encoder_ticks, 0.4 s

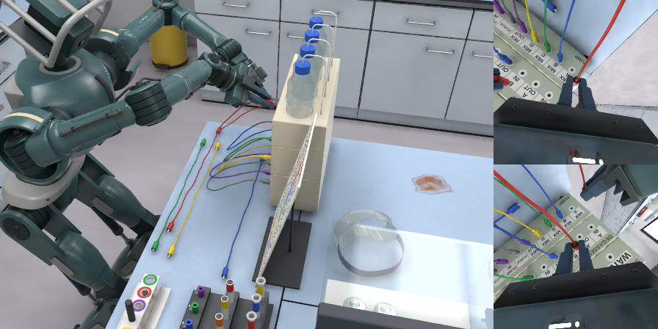R joints 115 -10 -105 81 -116 57 -59, 520 208 186, 71 34 -62, 1 87 50, 12. L joints 115 80 -122 116 -104 31 -123, 523 308 107, 71 -33 -62, -1 87 -48, 12. Torso joints 282. Base. Camera 763 -1109 1048, -17 75 -64, 98 22 0
3352,1931,852,2968,732,2694,1375,12,3362,2956,660,3368,864,2403,647,12,282,0,0,2048

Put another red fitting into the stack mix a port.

3344,1932,847,2960,724,2681,1371,0,3347,2944,655,3356,860,2378,642,0,282,0,0,2048
